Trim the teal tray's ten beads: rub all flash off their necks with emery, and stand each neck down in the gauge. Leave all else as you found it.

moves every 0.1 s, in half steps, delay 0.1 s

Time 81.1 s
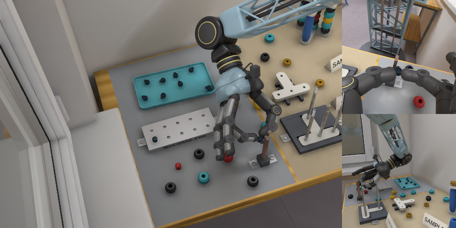C551 R539710399530545416410485460008t500483658i530595676m500514660r470596676e607615418

R504512499
R504530499
R503540500
R503546500
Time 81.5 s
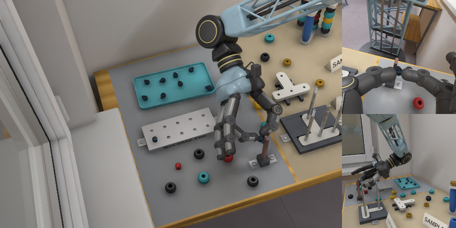C551 R539711398530545416410485460008t500484658i530595676m500514661r470595676e607615418

R503544500
R499536501
R496522504
R497498503
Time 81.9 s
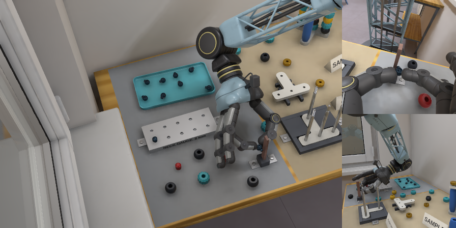C551 R539720399530545416410485460007t500484658i530595676m500514661r470595676e605622420

R500476500
R500456500
R500448500
R500454500
